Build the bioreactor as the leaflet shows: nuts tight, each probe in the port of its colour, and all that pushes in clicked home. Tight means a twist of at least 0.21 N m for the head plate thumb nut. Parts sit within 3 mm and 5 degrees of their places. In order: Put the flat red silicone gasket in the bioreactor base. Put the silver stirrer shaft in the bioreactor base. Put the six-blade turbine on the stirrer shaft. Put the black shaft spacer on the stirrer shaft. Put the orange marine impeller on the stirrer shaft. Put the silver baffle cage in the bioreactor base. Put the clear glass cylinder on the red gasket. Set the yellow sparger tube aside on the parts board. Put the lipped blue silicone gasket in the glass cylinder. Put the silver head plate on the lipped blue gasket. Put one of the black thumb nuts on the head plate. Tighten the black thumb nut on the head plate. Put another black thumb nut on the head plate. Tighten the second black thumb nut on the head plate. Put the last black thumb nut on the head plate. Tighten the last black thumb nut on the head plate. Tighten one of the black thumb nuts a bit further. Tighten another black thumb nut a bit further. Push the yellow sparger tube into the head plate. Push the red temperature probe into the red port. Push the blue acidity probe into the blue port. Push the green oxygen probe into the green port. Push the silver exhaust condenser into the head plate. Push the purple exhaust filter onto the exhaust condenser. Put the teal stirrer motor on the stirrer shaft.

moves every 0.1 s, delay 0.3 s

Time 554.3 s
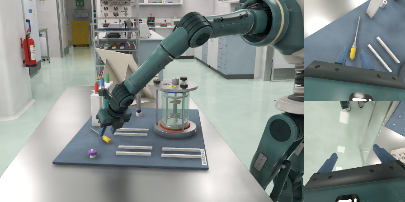C516 R619530656500600500415500448110e694479669 L462612523464579550581500559030e534515495

hold
hold
hold
L500500500500500500470
hold
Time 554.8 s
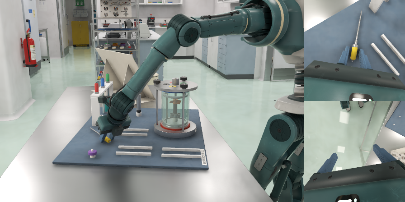C516 R619530656500600500415500448110e694479669 L461617523464579550581500559030e529516503

hold
hold
hold
L500494500
L501487500500499499500
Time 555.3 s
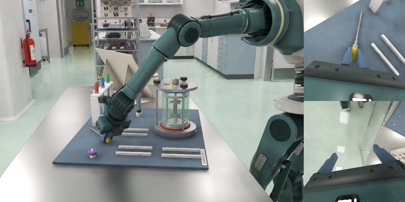C516 R619530656500600500415500448110e694479669 L461617523464579550581500559015e529516503

L501482499498497497500
Re500500500 L500479498496494496500e513487479
Re500500500 L499477498494492496500e510483485
L500477498494492495500
L499473499494491494500
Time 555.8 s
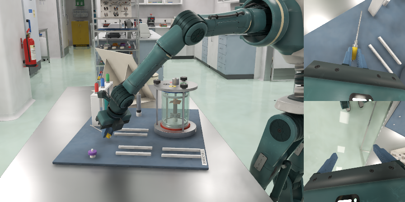C516 R619530656500600500415500448110e694479669 L461609523464581546578499562015e534513494

L500470498492488492500
L500465497491486491500
L500460497490484489500
L501455497490482486500
L503454498490480485500
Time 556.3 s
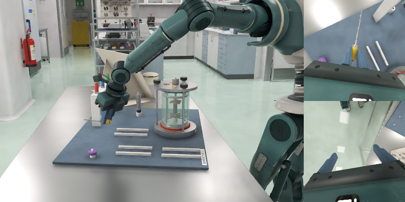C516 R619530656500600500415500448110e693479669 L461594522468590528566500576015e538501491

L504454498491480484500
L507456499493481483500
L512458501494481483500
L518462504495481483500
L523465505496481482500
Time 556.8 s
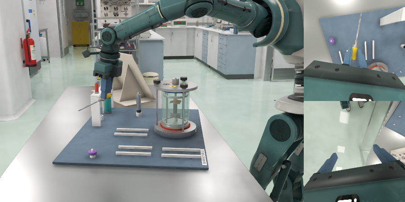C516 R619530656500600500415500448110e694479669 L463569521489599505537500593015e537494494

L529469508498481481500e496499507
L534472510499481481500
L539474512500481481500
L543476515502481482500
L545477516504481482500
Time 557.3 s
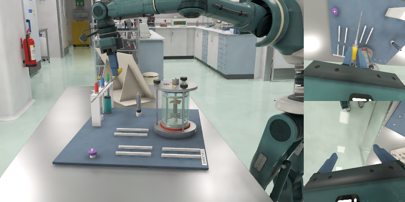C516 R619530656500600500415500448110e694479669 L476552525522598500502499600015e534494498

L546478516505481482500
L545478517506481482500
L545478518507481482500
L544477518508481482500
L543478518509481484500
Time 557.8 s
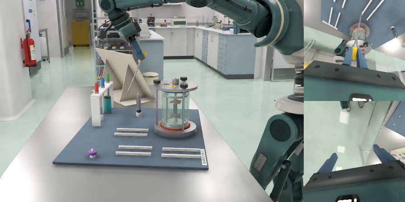C516 R619530656500600500415500448110e694479669 L500539533549585518467499594015e541485493

L537484516510483486500
L530491513509485489500
L519501509506490493500
L510508505504495496500e506504493
L504508502
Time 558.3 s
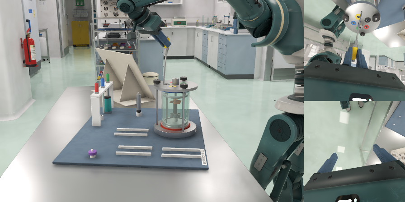C516 R619530656500600500415500448110e694479669 L522530541559564548437499578015e554477484

hold
hold
L500500501
hold
hold
hold
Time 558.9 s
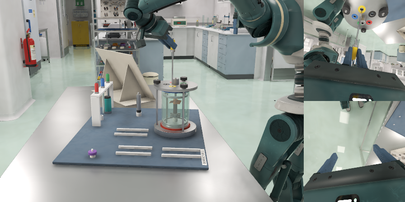C516 R619530656500600500415500448110e694479669 L524533542559562551435499576015e555478483

L500503500
L501506500500500499500
L501512500
L500518500
L500526500
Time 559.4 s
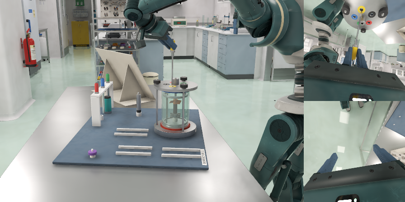C516 R619530656500600500415500448110e694479669 L524535542560561552435499576015e555479483

L500533500
L500536500
L500536500
L500533499
L500529499
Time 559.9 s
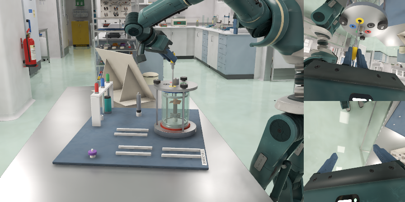C516 R619530656500600500415500448110e694479669 L524549542560561552435499576015e551483484

L500521500
L500513500
L500508500
L500506500
L500506500
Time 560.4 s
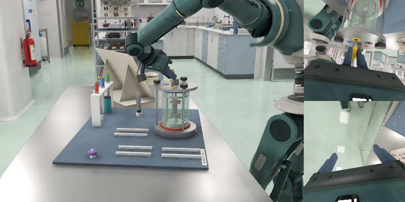C516 R619530656500600500415500448110e694479669 L524562542560561552435499576015e546488486

L500506500
L500506500
L500505500
L500504500
hold
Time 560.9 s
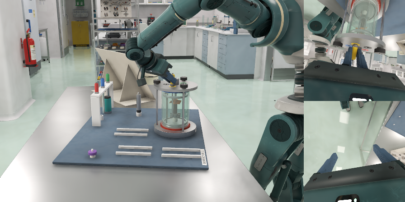C516 R619530656500600500415500448110e694479669 L523565542560561552435499576015e545489486

hold
L499500500
hold
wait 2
L500500500
hold
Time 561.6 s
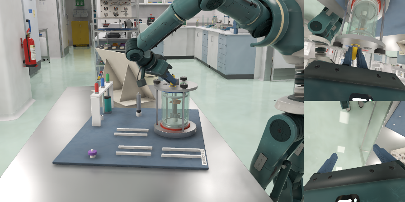C516 R619530656500600500415500448110e694480669 L523565542560561552435499576015e545489487

hold
hold
L500500500500500500516
hold
hold
hold
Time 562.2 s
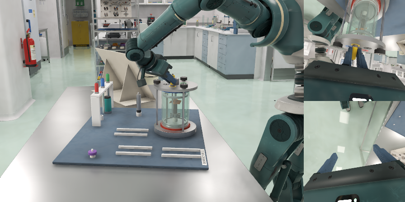C516 R619530656500600500415500448110e694479669 L523565542560561552435499576024e545489487

L500499500
L500493500
L500486500
L500476500
L499470501500499500500
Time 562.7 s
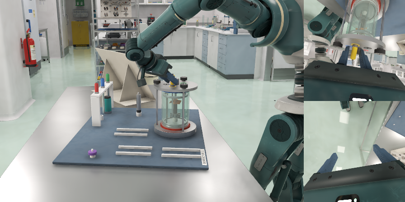C516 R619530656500600500415500448110e694479669 L523564542560561552435499576031e546488486

L495469502500497501500
L489473505499495501500
L476483511497489502500
L464494517496483504500
L457502520495479504500
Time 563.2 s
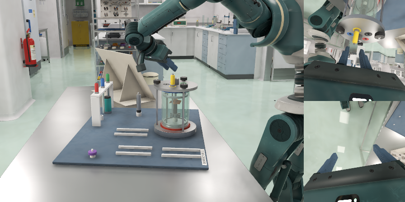C516 R619530656500600500415500448110e694479669 L520549544556563554431499572031e550482485

L453506520495478504500
L452508520494477504500
L452509520493477504500
L452509519493477503500
L452509519493477503500
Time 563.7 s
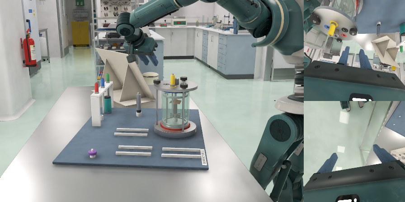C516 R619530656500600500415500448110e694479669 L499550553531571563411499545031e545484489

L452510518493477502500
L452510518493477501500
L453509517493477501500
L456508517493479501500e483525517
L466506512494483500500e486526513
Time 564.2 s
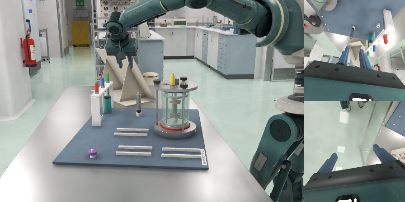C516 R619530656500600500415500448110e694479669 L473554563503579561400500505031e536489497

L475505506496487500500e491518510
L479504503497489501500
L480504502497490500500
L479503503497490500500
L477508505497489500500e491486529
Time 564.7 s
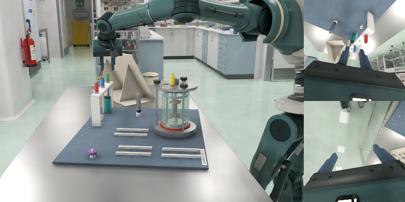C516 R619530656500600500415500448110e694479669 L456557569485585551403499475031e529499505

L476514506497488499500e489486539
L480518506497490499500e491494536
L489518503e495501521
L496513500
L499506499
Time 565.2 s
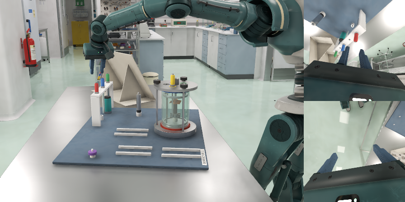C516 R619530656500600500415500448110e694479669 L445564573479587544409499458031e524495521

hold
hold
hold
hold
hold
hold
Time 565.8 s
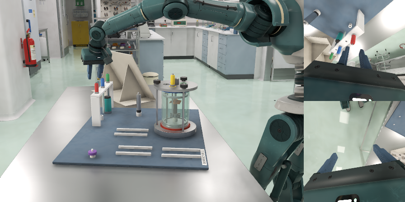C516 R619530656500600500415500448110e694479669 L445567573479587544409499458031e523496523

L502504504
L503510507
L503515507500501500500
L502518504
L501520501
L500520500
L500517500
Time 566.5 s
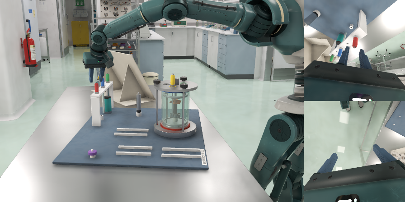C516 R619530656500600500415500448110e694479669 L446574575479587544409499458031e523498525

L500513500
L500507500
hold
hold
L500500500499500499470
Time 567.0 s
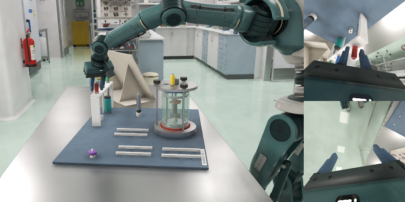C516 R619530656500600500415500448110e694479669 L446581575479588544409499458031e522502527

hold
L500500500500500500500
hold
hold
hold
L500498500
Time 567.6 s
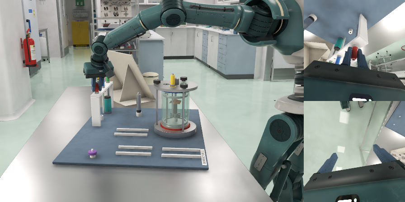C516 R619530656500600500415500448110e694479669 L446581575480588543409500458016e522502527

L500492500
L500484500
L500475500
L501469500
L501467500
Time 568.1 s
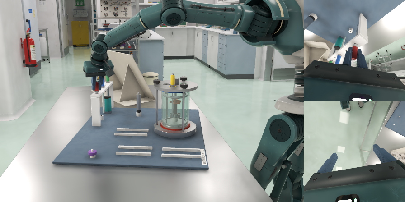C516 R619530656500600500415500448110e694479669 L446576575479588543409499458015e522500527

L500466500
L500467500
L501467500
L504468500500501500500e505488492
L509471499500502500500
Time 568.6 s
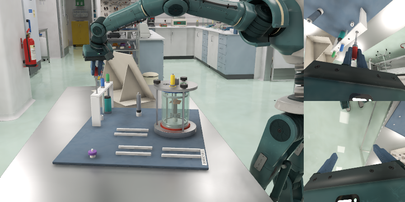C516 R619530656500600500415500448110e694479669 L446560575479588543409499458015e524492523

L520478497500504500500
L531484495500506500500e515483472
L539488494500507500500
L544488494500508499500
L547488493500509499500
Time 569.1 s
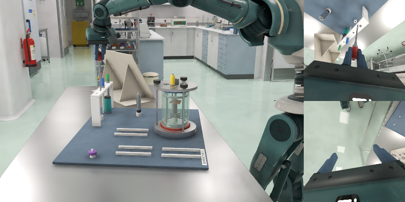C516 R619530656500600500415500448110e694479669 L456545573481588544407498464015e530484514

L550488492500510500500
L553488491500510500500
L554487491499511499500
L554487491499511499500
L553487491500511499500
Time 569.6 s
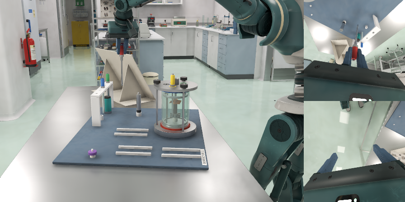C516 R619530656500600500415500448110e694479669 L479540569488587547402498478015e544473499

L553487491500510499500
L554486492500510499500e535492480
L553488492500510500500e532502476
L548493492500510500500e526513473
L539499493500508500500e518519477
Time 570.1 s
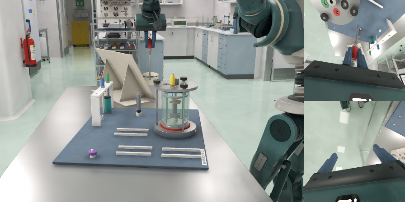C516 R619530656500600500415500448110e694480669 L511533563498588548400498498015e562465488

L524507496499505499500e507518485
L511510499499503499500e500511493
L503507500
hold
L500500500
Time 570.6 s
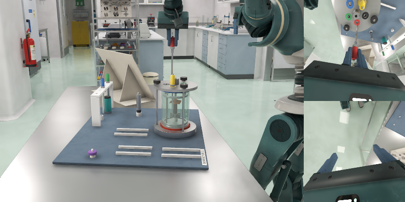C516 R619530656500600500415500448110e694480669 L525534561503588547400499508015e570473477

hold
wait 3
L500503499
L500507499
L500513499
L500518500
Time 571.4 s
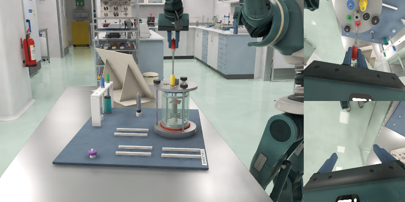C516 R619530656500600500415500448110e694479669 L525536561503588547400499509015e570473477

L500526500
L500532500
L500535500
L500534500
L501531500e487507503
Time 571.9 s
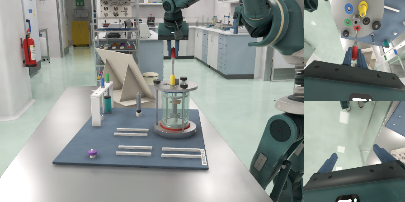C516 R619530656500600500415500448110e694480669 L525547561503588547400499509015e566474478

L500526499
L500518500
L500511500
L500507500
L500506500
